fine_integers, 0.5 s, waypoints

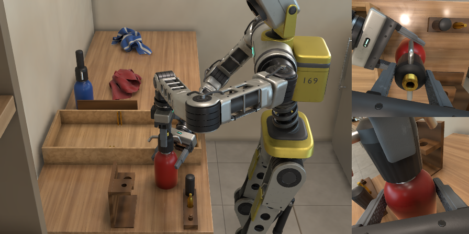R 384 175 94, 40 84 -37, 90 -43 0, 79. L 383 175 187, 0 0 -100, 12 99 0, 51. Base. Camera 241 1470 1070, 7 -85 -52, -100 -9 0
38387,17488,9406,-18522,-11700,-12610,7937,38329,17532,18678,-1886,-31334,-7,5071,0,0,0

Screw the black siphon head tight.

38353,17475,9470,-18527,-11679,-12653,7000,38333,17565,18549,-13725,-28259,-24,6571,-18,-4,-1
